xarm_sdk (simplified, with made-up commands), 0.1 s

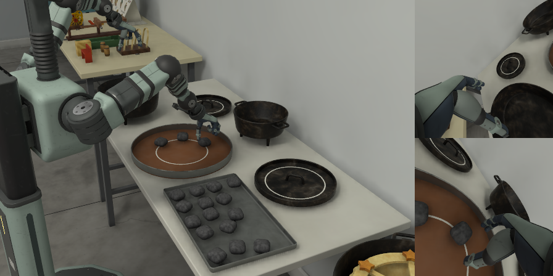R 625 -42 804, 0 -1 -100, 100 -5 0, 65, tips 12 0 105, 20 77 106, 5 77 105, -8 35 51. L 564 398 1068, 1 -1 -100, -100 -1 -1, 81, tips 13 11 103, 20 -89 104, 5 -89 105, -9 -34 56. Base. Camera -445 -1361 1675, 56 69 -46, 78 -63 0
right.set_servo_cartesian([624.5, -42.2, 803.7, 179.9, 0.4, 87.1])
right.set_gripper_position(681)
right.move_thumb(12.3, 0.2, 104.6)
right.move_index(20.1, 77.5, 105.8)
right.move_middle(5.1, 77.2, 105.3)
right.move_ring(-8.3, 35.0, 51.2)
left.set_servo_cartesian([564.2, 398.3, 1067.9, -179.7, -0.3, -89.6])
left.set_gripper_position(850)
left.move_thumb(12.7, 10.6, 103.2)
left.move_index(19.8, -88.9, 104.3)
left.move_middle(5.3, -89.5, 105.3)
left.move_ring(-8.7, -34.0, 56.0)
base.move(0.0, 0.0, 0.0)

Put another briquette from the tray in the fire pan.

right.set_servo_cartesian([610.9, -83.0, 813.7, 180.1, 0.5, 96.7])
right.set_gripper_position(724)
right.move_thumb(12.3, -1.8, 104.6)
right.move_index(20.0, 80.0, 105.7)
right.move_middle(5.0, 79.7, 105.3)
right.move_ring(-8.3, 33.9, 54.1)
left.set_servo_cartesian([564.2, 397.1, 1068.3, -179.7, -0.3, -89.5])
left.move_thumb(12.6, 10.3, 103.3)
left.move_index(19.9, -89.0, 104.3)
left.move_middle(4.9, -89.5, 105.3)
left.move_ring(-8.7, -34.0, 55.9)
